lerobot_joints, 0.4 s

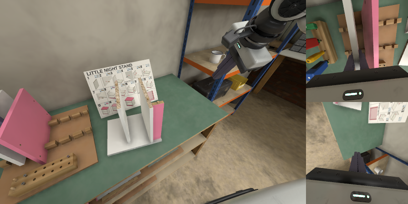R joints 96 71 -65 120 80 -103 -42, 460 -361 362, 46 -14 -87, 88 -3 47, 0. L joints 94 46 -93 37 92 -93 5, 571 517 206, -1 0 -100, 25 -97 0, 15. Torso joints 390. Base. Head -15 43. Camera 150 -21 584, 70 -19 -69, -26 -97 0
{"right_j1.pos": 96.4, "right_j2.pos": 71.4, "right_j3.pos": -65.5, "right_j4.pos": 120.3, "right_j5.pos": 80.4, "right_j6.pos": -102.9, "right_j7.pos": -41.8, "right_grip.pos": 0, "left_j1.pos": 94.5, "left_j2.pos": 45.7, "left_j3.pos": -93.2, "left_j4.pos": 36.7, "left_j5.pos": 91.8, "left_j6.pos": -92.9, "left_j7.pos": 5.4, "left_grip.pos": 12, "t1.pos": 390.4, "forward.pos": 0.0, "left.pos": 0.0, "turn_left.pos": 0.0, "pan.pos": -14.9, "tilt.pos": 43.4}

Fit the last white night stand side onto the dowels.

{"right_j1.pos": 96.4, "right_j2.pos": 71.5, "right_j3.pos": -65.5, "right_j4.pos": 120.4, "right_j5.pos": 80.4, "right_j6.pos": -102.8, "right_j7.pos": -41.8, "right_grip.pos": 4, "left_j1.pos": 100.9, "left_j2.pos": 43.5, "left_j3.pos": -91.7, "left_j4.pos": 32.6, "left_j5.pos": 89.3, "left_j6.pos": -99.7, "left_j7.pos": 3.3, "left_grip.pos": 0, "t1.pos": 390.7, "forward.pos": 0.1, "left.pos": -0.1, "turn_left.pos": 0.0, "pan.pos": -14.9, "tilt.pos": 43.4}
